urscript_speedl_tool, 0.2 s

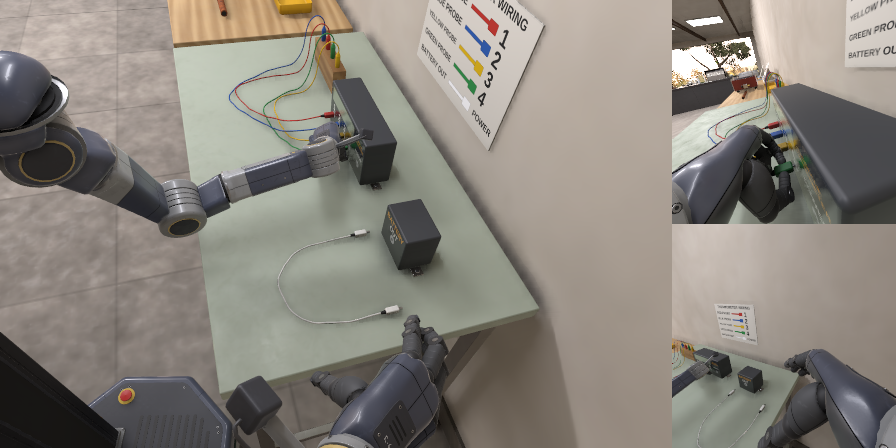R 66 450 188, -10 72 69, 87 -27 41, 96, tips 15 -12 123, 21 106 124, 4 106 125, -13 107 122, -28 104 102. L 69 763 863, 38 84 38, 31 27 -91, 2, tips 16 -34 107, 18 -58 109, 7 -45 63, -10 -43 56, -22 -41 51. Base. Camera 800, 5 78 63, 100 -7 0

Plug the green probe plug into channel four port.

speedl(in_tool([0.000, 0.000, 0.000, 0.00, 0.00, 0.00]), a=5) # right
rq_move(0) # right
set_thumb([0.000, 0.000, 0.000]) # right
set_index([0.000, 0.000, 0.000]) # right
set_middle([0.000, 0.000, 0.000]) # right
set_ring([0.000, 0.000, 0.000]) # right
set_little([0.000, 0.000, 0.000]) # right
speedl(in_tool([0.010, 0.002, 0.006, 0.00, 0.00, 0.00]), a=5) # left
rq_move(255) # left
set_thumb([0.000, 0.000, 0.000]) # left
set_index([0.000, 0.000, 0.000]) # left
set_middle([0.000, 0.000, 0.000]) # left
set_ring([0.000, 0.000, 0.000]) # left
set_little([0.000, 0.000, 0.000]) # left
set_base([0.000, 0.000, 0.00])
